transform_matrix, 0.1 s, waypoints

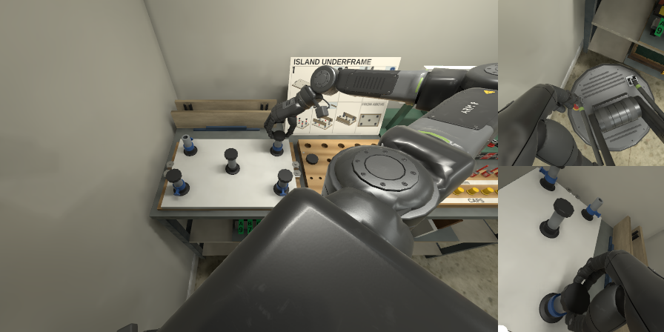R 297 -478 943, -1 0 -100, 78 63 -1, 38, tips 14 19 124, 24 72 125, 6 72 125, -10 41 61, -21 40 55. L 100 145 789, -61 -35 -71, -75 -2 66, 96, tips 15 12 123, 21 -106 124, 4 -106 125, -13 -107 122, -28 -104 102. Base. Head -46 54. Camera 44 -55 1419, 40 -42 -81, -72 -69 1
right matrix: -0.628 0.778 -0.009 0.297 0.778 0.628 -0.004 -0.478 0.003 -0.010 -1.000 0.943; gripper: 0.038; thumb: 0.014 0.019 0.124; index: 0.024 0.072 0.125; middle: 0.006 0.072 0.125; ring: -0.010 0.041 0.061; little: -0.021 0.040 0.055
left matrix: 0.249 -0.754 -0.607 0.100 -0.935 -0.023 -0.355 0.145 0.253 0.656 -0.711 0.789; gripper: 0.096; thumb: 0.015 0.012 0.123; index: 0.021 -0.106 0.124; middle: 0.004 -0.106 0.125; ring: -0.013 -0.107 0.122; little: -0.028 -0.104 0.102
base: 0.000 0.000 0.000
head: -0.803 0.942

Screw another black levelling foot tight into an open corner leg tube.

right matrix: -0.236 0.972 -0.009 0.297 0.972 0.236 0.000 -0.477 0.002 -0.009 -1.000 0.943; gripper: 0.024; thumb: 0.017 0.037 0.120; index: 0.023 0.063 0.123; middle: 0.006 0.064 0.123; ring: -0.010 0.041 0.057; little: -0.021 0.040 0.053
left matrix: 0.245 -0.759 -0.604 0.100 -0.934 -0.018 -0.357 0.145 0.260 0.651 -0.713 0.789
head: -0.801 0.939
